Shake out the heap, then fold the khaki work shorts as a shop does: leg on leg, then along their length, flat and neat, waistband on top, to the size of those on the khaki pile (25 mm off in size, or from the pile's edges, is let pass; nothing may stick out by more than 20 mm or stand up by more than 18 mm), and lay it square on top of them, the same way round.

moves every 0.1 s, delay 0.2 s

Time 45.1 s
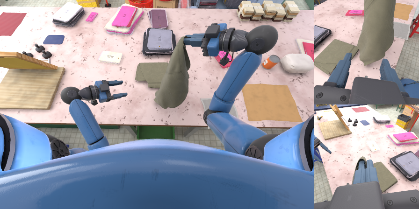C566 R524589357424541551545476586003e560637294 L453646339579545542536521409060e441651249 E500566

hold
hold
hold
hold
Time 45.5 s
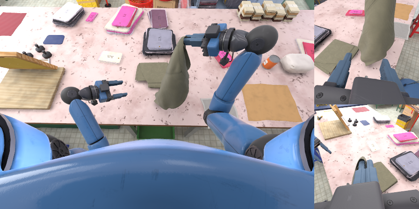C566 R524589357424541551545476586003e560637294 L453646339579545542536521409060e441651249 E500566

hold
hold
hold
hold
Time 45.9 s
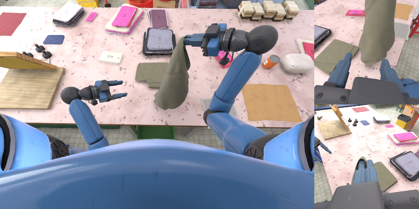C566 R524589357424541551545476586003e560637294 L453646339579545542536521409060e441651249 E500566

hold
hold
hold
hold
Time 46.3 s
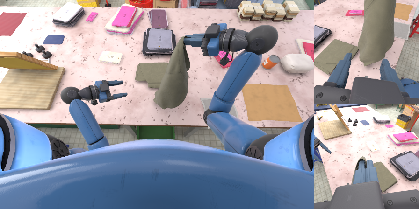C566 R524589357424541551545476586003e560637294 L453646339579545542536521409060e441651249 E500566

hold
hold
hold
hold
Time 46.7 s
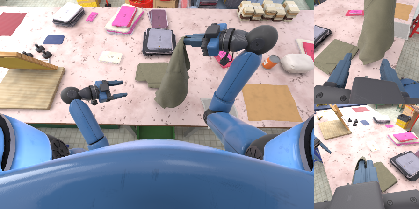C566 R524589357424541551545476586003e560637294 L453646339579545542536521409060e441651249 E500566

hold
hold
R502498500500502501500
R503497501500505501500
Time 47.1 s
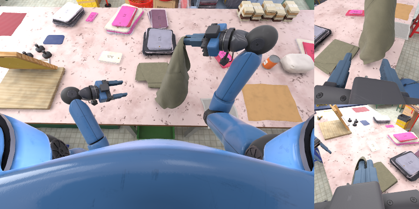C566 R524589357424541551545476586003e560637294 L453646339579545542536521409060e441651249 E500566

R505497501501507500500
R507497502501509500500
R509496502501512501500
R510495502501513501500
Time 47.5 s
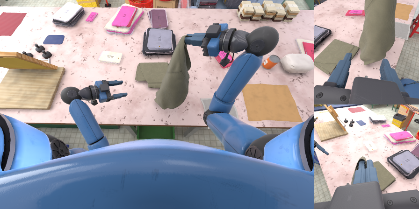C566 R526588358429540557552476582003e560638293 L453646339579545542536521409060e441651249 E500566

R511495502502514501500
R511495503502514501500
R510495503501514501500
R509495503501513500500
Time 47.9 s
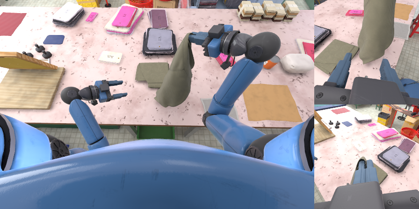C566 R530586359441538571567475569003e559639291 L453646339579545542536521409060e441651249 E500566

R507496503501509500500
R504498502501505500500
hold
hold
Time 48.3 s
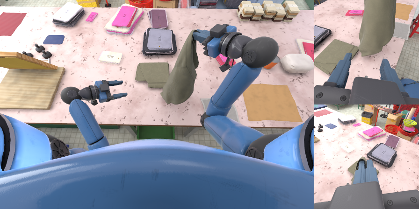C566 R534585361453537580578474558003e557639291 L454646339579545542536521409060e441651249 E500566

hold
hold
hold
hold
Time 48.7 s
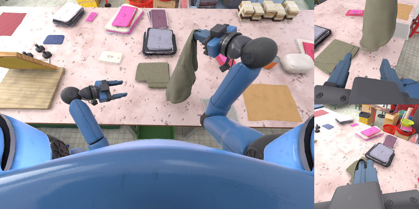C566 R534585361454537581578474557003e557639291 L453646339579545542536521409060e441651249 E500566

hold
hold
hold
hold
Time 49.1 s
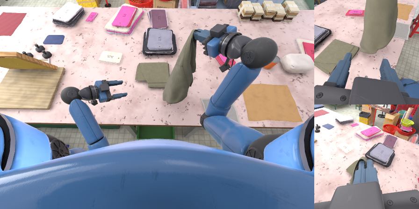C566 R534585361454537580578474557003e557639291 L453646339579545542536521409060e441651249 E500566

hold
hold
hold
hold
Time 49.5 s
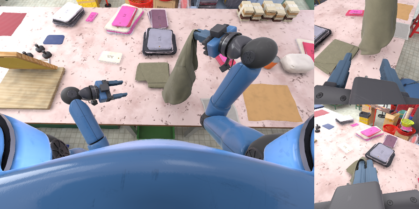C566 R534585361454537580578474557003e557639291 L453646339579545542536521409060e441651249 E500566

hold
hold
hold
hold
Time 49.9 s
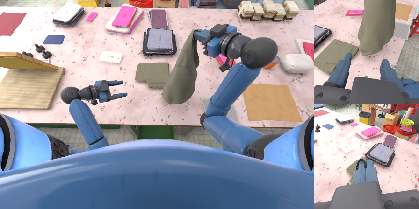C566 R534585361454537580578474557003e557639291 L453646339579545542536521409060e441651249 E500566

hold
hold
hold
hold
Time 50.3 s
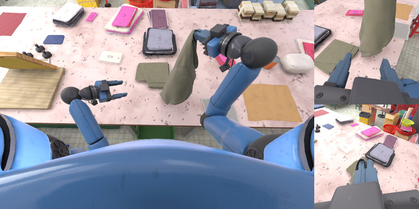C566 R534585361454537580578474557003e557639291 L453646339579545542536521409060e441651249 E500566

hold
hold
hold
hold
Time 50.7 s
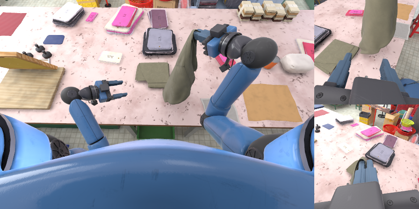C566 R534585361454537580578474557003e557639291 L453646339579545542536521409060e441651249 E500566

R502498503501502501500
R505498508501504501500
R507497514500507501500
R509496518501509501500
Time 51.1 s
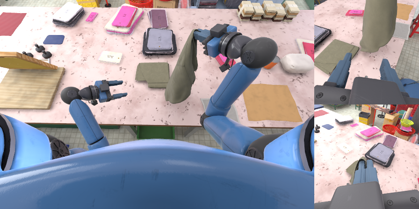C566 R534584362455537582579474555003e557639291 L453646339579545542536521409060e441651249 E500566

R512496521501511501500
R514496522501513502500
R513495519502514502500
R513495514502514501500
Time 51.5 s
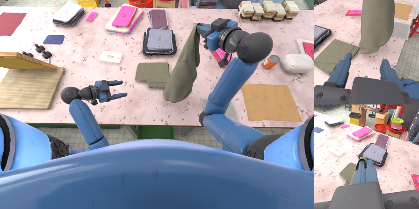C566 R539583370467536587587475543003e555638294 L453646339579545542536521409060e441651249 E500566

R512495508502513501500
R512496504501513501500
R511496502501513500500
R511496501502514500500
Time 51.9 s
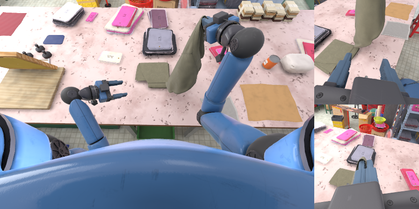C566 R545582376484534593594476525003e552637295 L453646338579545542536521409060e441651249 E500566

R510497501502514500500
R510497501501513500500
R510496501501513500500
R510496500502513499500
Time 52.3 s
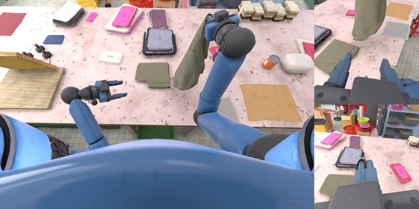C566 R550581377503532595597476505003e548637295 L453646339579545542536521409060e441651249 E500566

R509497500502513499500
R509497499502513500500
R508497498502513500500
R508497498501514500500
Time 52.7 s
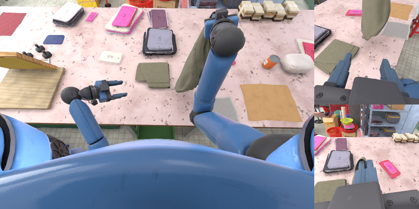C566 R554580377522530593596475485003e543637296 L453646339579545542536521409060e441651249 E500566

R507497497501514500500
R506498496502513500500
R505498495501511499500
R503498495501510499500
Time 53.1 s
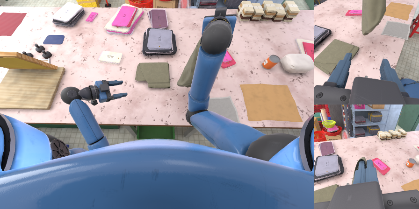C566 R557579376540529587591476466003e539636296 L453646339579545542536521409060e441651249 E500566

R502498496501508500500
R502498497501506500500
hold
R500499499
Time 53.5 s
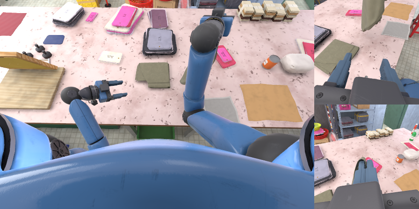C566 R558579375551528581586476455003e536635297 L453646339579545542536521409060e441651249 E500566

hold
hold
hold
hold
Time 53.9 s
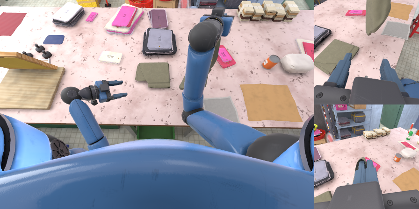C566 R559578375553528580584476452003e536635297 L453646339579545542536521409060e441651249 E500566

R500499499
hold
hold
hold
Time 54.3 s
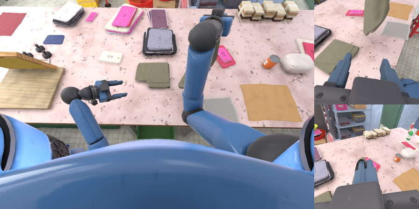C566 R559578375553528580584476452003e536635297 L453646339579545542536521409060e441651249 E500566

hold
hold
hold
hold
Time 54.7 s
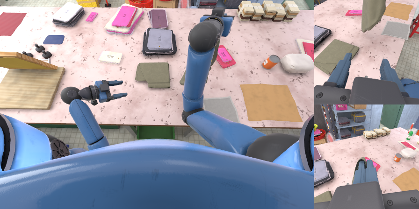C566 R559578375553528580584476452003e536635297 L453646339579545542536521409060e441651249 E500566

hold
hold
hold
hold
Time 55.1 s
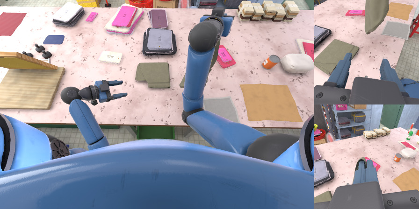C566 R559578375553528580584476452003e536635297 L453646339579545542536521409060e441651249 E500566

hold
hold
hold
hold
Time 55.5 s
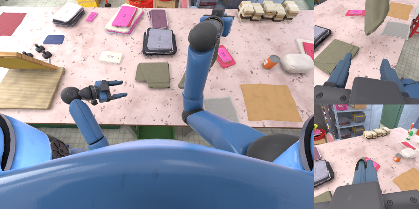C566 R559578375553528580584476452003e536635297 L453646339579545542536521409060e441651249 E500566

hold
hold
hold
hold
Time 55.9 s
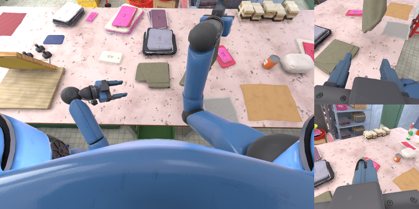C566 R559578375553528580584476452003e536635297 L453646339579545542536521409060e441651249 E500566

hold
hold
hold
hold
